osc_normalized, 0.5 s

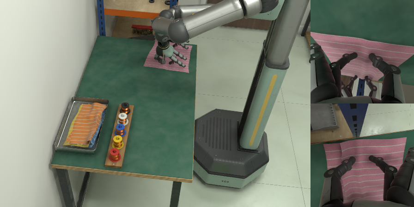R 446 -138 21, -12 -28 -95, -99 3 11, 32, tips 0 -26 145, 23 103 129, 0 24 147, -23 103 129. L 445 21 21, -11 -28 -95, 99 -3 -11, 27, tips 0 25 144, 23 -99 133, 0 -19 145, -23 -101 131. Base. Camera 329 1598 1294, 7 -70 -71, -99 -14 4

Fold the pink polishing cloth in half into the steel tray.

[0.001, -0.001, -0.025, 0.004, 0.012, -0.003, 0.50, 0.000, 0.000, 0.000, 0.000, 0.000, 0.000, 0.000, 0.000, 0.000, 0.000, 0.000, 0.000, -0.002, 0.003, -0.022, 0.000, 0.013, -0.012, 0.49, 0.000, 0.000, 0.000, 0.000, 0.002, -0.001, 0.000, 0.000, 0.000, 0.000, -0.004, -0.001, 0.000, 0.000, 0.000]
